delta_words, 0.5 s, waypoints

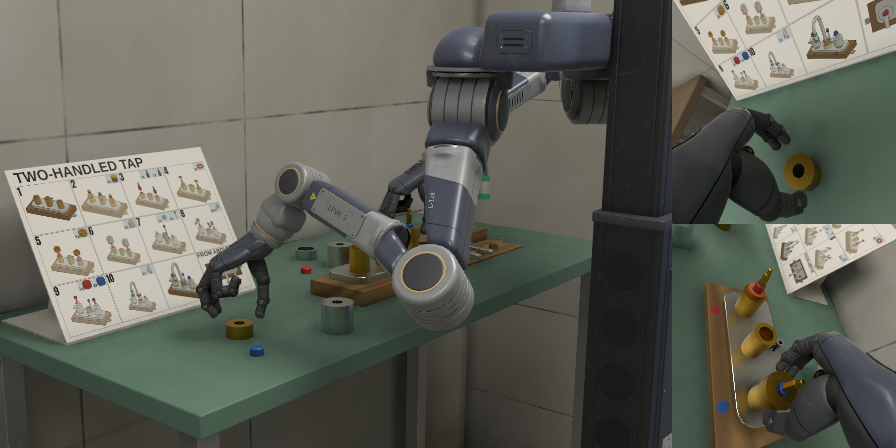R 146 385 1798, 0 100 0, -98 0 -21, 46, tips 15 16 125, 24 77 126, 7 77 125, -10 40 66, -21 39 59. L -160 441 1435, 0 100 0, 98 0 -18, 59, tips 15 -10 124, 24 -83 125, 7 -84 125, -10 -40 66, -21 -39 59. Base. Camera 487, 0 20 98, 100 0 0

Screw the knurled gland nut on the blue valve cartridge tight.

R right 0 ccw 27 open 1t500500500i500500500m500500500r500500500l500500500 L close 1t500500500i500500500m500500500r500500500l500500500 B500500500
